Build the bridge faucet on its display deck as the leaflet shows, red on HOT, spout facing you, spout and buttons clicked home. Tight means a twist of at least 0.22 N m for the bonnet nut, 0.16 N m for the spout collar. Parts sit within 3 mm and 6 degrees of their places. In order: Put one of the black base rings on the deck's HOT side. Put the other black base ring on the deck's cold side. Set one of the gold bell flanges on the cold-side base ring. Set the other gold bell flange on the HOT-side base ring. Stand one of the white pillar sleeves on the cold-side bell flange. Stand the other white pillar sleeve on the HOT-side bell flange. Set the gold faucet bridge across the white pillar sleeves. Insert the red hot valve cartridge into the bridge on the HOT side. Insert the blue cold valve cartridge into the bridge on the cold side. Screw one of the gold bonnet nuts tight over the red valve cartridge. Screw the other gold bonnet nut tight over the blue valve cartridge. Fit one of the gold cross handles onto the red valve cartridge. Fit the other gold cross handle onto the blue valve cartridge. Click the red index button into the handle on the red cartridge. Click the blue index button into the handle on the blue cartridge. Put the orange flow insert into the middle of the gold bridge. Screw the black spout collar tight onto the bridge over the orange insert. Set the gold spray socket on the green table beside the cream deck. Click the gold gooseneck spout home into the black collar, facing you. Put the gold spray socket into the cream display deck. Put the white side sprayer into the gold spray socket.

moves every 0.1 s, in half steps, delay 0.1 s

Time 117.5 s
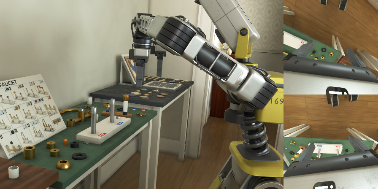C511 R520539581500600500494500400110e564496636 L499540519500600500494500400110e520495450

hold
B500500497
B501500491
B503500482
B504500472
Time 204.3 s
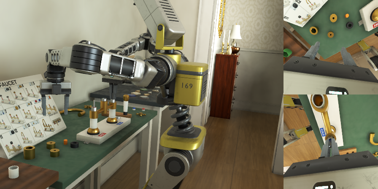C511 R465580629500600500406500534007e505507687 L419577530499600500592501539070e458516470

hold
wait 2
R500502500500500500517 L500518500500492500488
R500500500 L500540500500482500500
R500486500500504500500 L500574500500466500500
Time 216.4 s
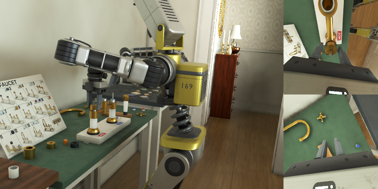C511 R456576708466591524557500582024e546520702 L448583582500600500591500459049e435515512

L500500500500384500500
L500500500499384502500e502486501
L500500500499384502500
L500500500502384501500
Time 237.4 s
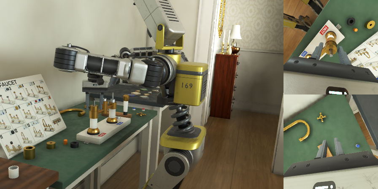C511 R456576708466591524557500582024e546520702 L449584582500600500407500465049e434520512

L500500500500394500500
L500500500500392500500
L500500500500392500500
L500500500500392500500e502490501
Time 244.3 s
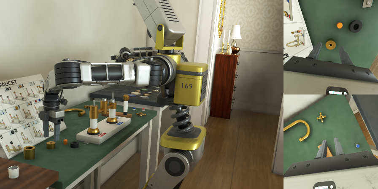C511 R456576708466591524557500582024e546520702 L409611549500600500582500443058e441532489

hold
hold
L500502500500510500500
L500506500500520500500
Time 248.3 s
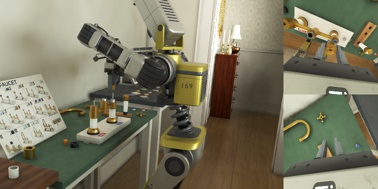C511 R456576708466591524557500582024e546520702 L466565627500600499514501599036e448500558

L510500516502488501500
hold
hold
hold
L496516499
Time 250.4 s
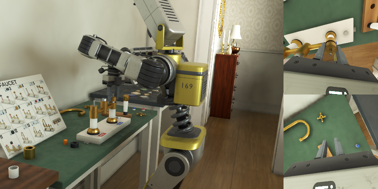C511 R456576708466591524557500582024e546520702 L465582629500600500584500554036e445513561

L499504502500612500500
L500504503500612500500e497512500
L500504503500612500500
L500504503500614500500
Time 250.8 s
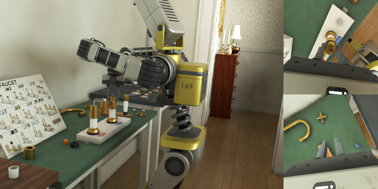C511 R456576708466591524557500582024e546520702 L465582629500600500597500475036e444516561

L500504503500614500500
L500504503500612500500
L502504501500612500500
L502504501500612500500
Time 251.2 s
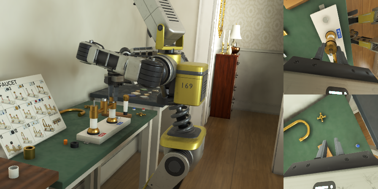C511 R456576708466591524557500582024e546520702 L465582629500600500547500412036e444519561

L502504501500612500500
L502504501500612500500
L502504501500614500500
L502504501500614500500
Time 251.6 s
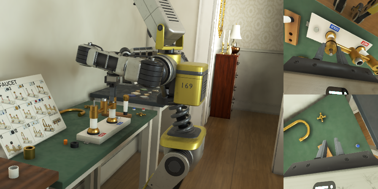C511 R456576708466591524557500582024e546520702 L465582629500600500467500406036e443522561

L502504501500612500500
L502504501500612500500
L502504501500610500500
L502504501500600500500
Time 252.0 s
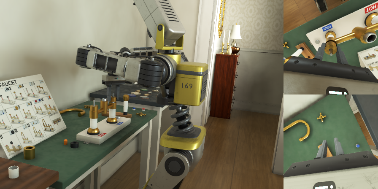C511 R456576708466591524557500582024e546520702 L465582629500600500408500461036e443524561

L502504501500582500500
L502504501500548500500
hold
L502504501500504500500
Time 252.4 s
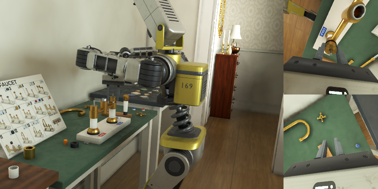C511 R456576708466591524557500582024e546520702 L465582629500600500400500507036e443524561

hold
L500500500500500500500
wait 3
L500500500500500500513
L500502500
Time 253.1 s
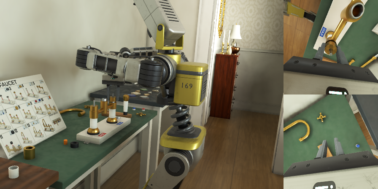C511 R456576708466591524557500582024e546520702 L465582629500600500400500508036e443524561

hold
L500502500
L500500500500498500500
L500500500500474500500
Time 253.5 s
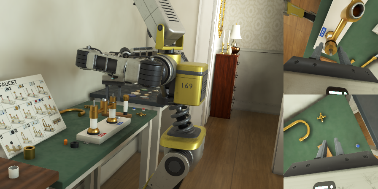C511 R456576708466591524557500582024e546520702 L465583629500600500400500508049e443524561

L500498500500442500500
L500498500500414500500
L500498500500396500500
L500500500500388500500
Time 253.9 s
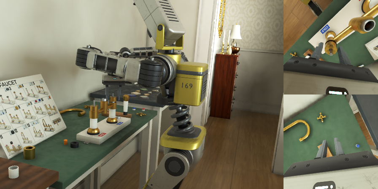C511 R456576708466591524557500582024e546520702 L465582629500600500413500451049e443523561

L500500500500388500500
L500500500500388500500
L500500500500386500500
L500500500500386500500
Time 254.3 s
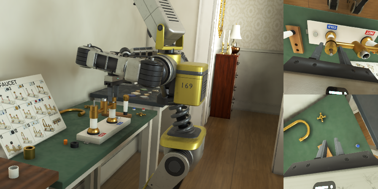C511 R456576708466591524557500582024e546520702 L465582629500600500478500402049e443522561

L500500500500386500500
L500500500500386500500
L500500500500388500500
L500500500500388500500e503484500
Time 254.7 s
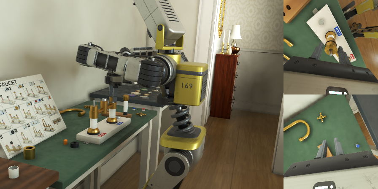C511 R456576708466591524557500582024e546520702 L465582629500600500558500419049e443520561

L500500500500386500500
L500500500500386500500
L500500500500388500500
L500500500500388500500
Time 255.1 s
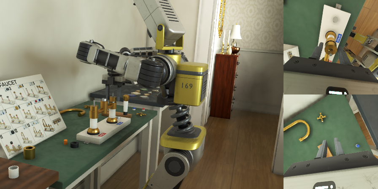C511 R456576708466591524557500582024e546520702 L465582629500600500599500490049e444517561

L500500500500386500500
L500500500500386500500
L502500501500386500500
L500500500499388502500
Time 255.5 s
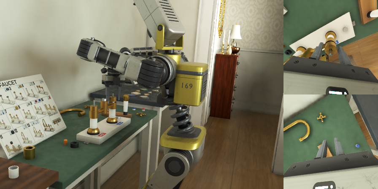C511 R456576708466591524557500582024e546520702 L465582629500600500573500568049e445514561

L500500500499388502500
L500500500500386500500e509476502
L500500500500386500500
L500500500500398500500
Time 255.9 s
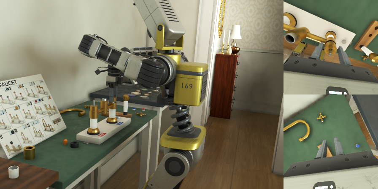C511 R456576708466591524557500582024e546520702 L466582629500600500498500600049e447510562

L500500500500414500500
L500500500500446500500
hold
L500500500500496500500
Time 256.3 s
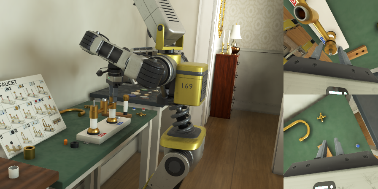C511 R456576708466591524557500582024e546520702 L465583629500600500457500590049e448508562

hold
hold
L500500500500502500460
L500500500500500500460
L500500500500500500463
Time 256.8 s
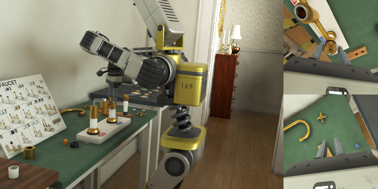C511 R456576708466591524557500582024e546520702 L466583629500600500457500590036e448508562

hold
L499500502500502500500
L499500502500528500500
L499500502500560500500
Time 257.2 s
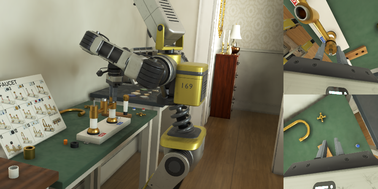C511 R456576708466591524557500582024e546520702 L466583629500600500465500594036e447508562

L499500502500588500500
L499500502500606500500
L499500502500614500500
L499500502500616500500
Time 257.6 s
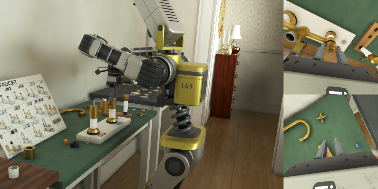C511 R456576708466591524557500582024e546520702 L466583629500600500536500593036e446512562

L499500502500616500500
L499500502500616500500
L500500503500616500500
L500500503500616500500
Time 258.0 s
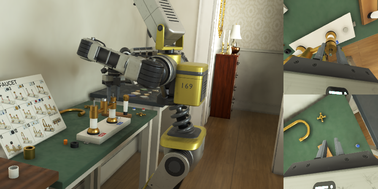C511 R456576708466591524557500582024e546520702 L465583629500600500594500534036e444516561

L500500503500616500500
L500500503500616500500
L500500503498616499500
L500500503498616499500
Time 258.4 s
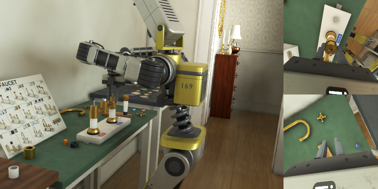C511 R456576708466591524557500582024e546520702 L465583629500600500587500451036e444519561

L502500501500616500500
L502500501500616500500
L502500501498618499500
L502500501498616499500
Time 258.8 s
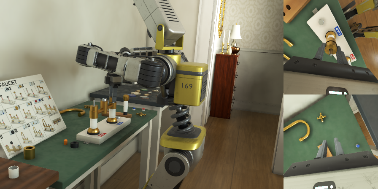C511 R456576708466591524557500582024e546520702 L465583629500600500519500402036e443522561

L502500501498616499500
L502500501498616499500
L502500501498616499500e502500504
L502500501500616500500
